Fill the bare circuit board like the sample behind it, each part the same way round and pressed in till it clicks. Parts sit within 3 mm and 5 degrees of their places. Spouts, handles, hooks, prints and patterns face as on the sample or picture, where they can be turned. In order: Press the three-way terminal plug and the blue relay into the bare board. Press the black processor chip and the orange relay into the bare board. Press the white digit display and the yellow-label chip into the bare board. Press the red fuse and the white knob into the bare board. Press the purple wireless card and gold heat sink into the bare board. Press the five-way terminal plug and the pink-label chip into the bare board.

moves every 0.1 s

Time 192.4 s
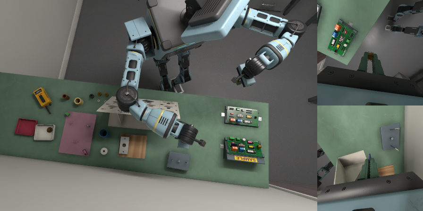C577 R527771268500600500485500401004e460720308 L607771348500600500474500597014e662728398

B506524505
B506522504
B506521504
B506520504
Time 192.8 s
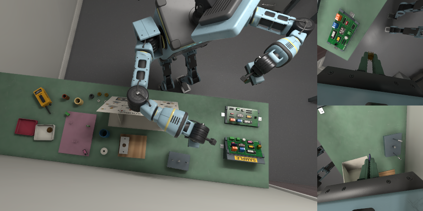C577 R538771269500600499486499401004e471720308 L617771350500600500473500596014e673728401

B505518504
B504516503
B504514503
B503513503
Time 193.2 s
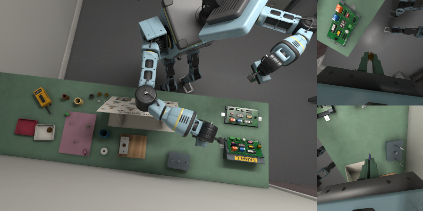C577 R547771270500600499487499401004e480720308 L625771351500600500472500596014e680728403

B503512502
B503510502
B502508502
B501506501
